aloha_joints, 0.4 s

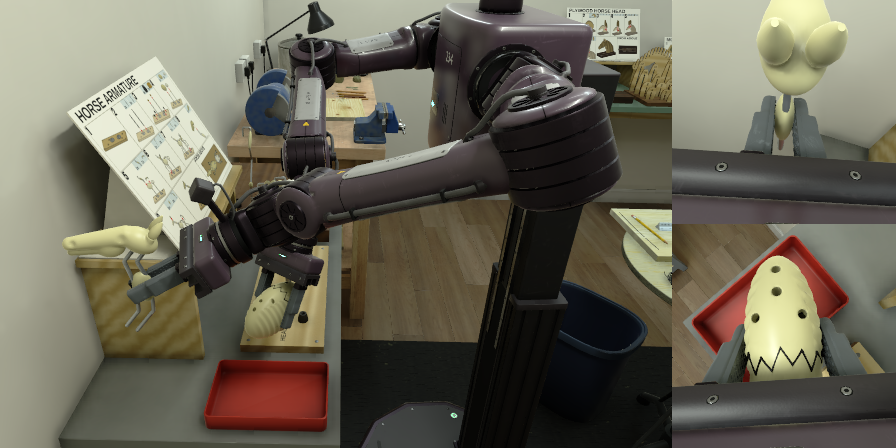R joints 84 -5 -110 84 -45 -22 -57, 450 205 125, 33 39 -86, 77 -64 0, 57. L joints 121 72 -144 117 -7 -46 -67, 611 353 293, 89 17 -42, 19 -98 0, 14. Torso joints 896. Base. Camera 390 921 705, -6 -87 -49, -100 6 2
[2.108, 1.260, -2.518, 2.037, -0.126, -0.807, -1.161, 0.13, 1.466, -0.093, -1.922, 1.460, -0.778, -0.392, -0.993, 0.52, 0.896, 0.000, 0.000, 0.000]

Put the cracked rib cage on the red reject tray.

[2.108, 1.257, -2.516, 2.038, -0.127, -0.811, -1.159, 0.00, 1.317, -0.267, -1.985, 1.187, -0.715, -0.445, -0.976, 0.43, 0.896, 0.000, 0.000, 0.000]
